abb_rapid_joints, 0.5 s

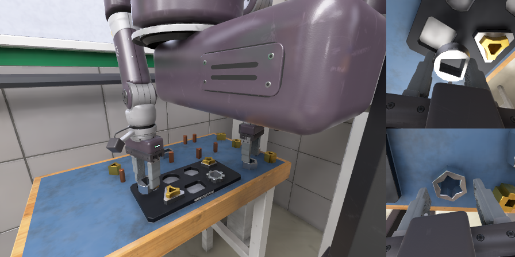R joints 0 24 85 87 0 -16 -14, 227 -190 847, 0 0 -100, 24 -97 0, 66. L joints -1 48 42 111 2 -21 -71, 274 187 864, 0 1 -100, -94 -34 0, 47. Torso joints 858. Base. Camera -139 320 1134, 78 -55 -29, -57 -82 -1
T_ROB_R: MoveAbsJ [0.1,24.5,84.6,86.6,0.4,-15.7,-14.1], vmax, fine, tool0;
T_ROB_R: g_MoveTo 65.9;
T_ROB_L: MoveAbsJ [-1.2,47.9,42.1,110.7,1.8,-20.6,-70.6], vmax, fine, tool0;
T_ROB_L: g_MoveTo 47.1;
Set_torso [857.8];
Set_base [0.0,0.0,0.0];

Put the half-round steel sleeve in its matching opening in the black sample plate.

T_ROB_R: MoveAbsJ [0.1,24.5,84.6,86.6,0.2,-15.7,-13.9], vmax, fine, tool0;
T_ROB_L: MoveAbsJ [-19.2,51.6,37.5,103.0,0.6,-12.2,-70.7], vmax, fine, tool0;
T_ROB_L: g_MoveTo 37.0;
Set_base [0.0,0.1,0.0];
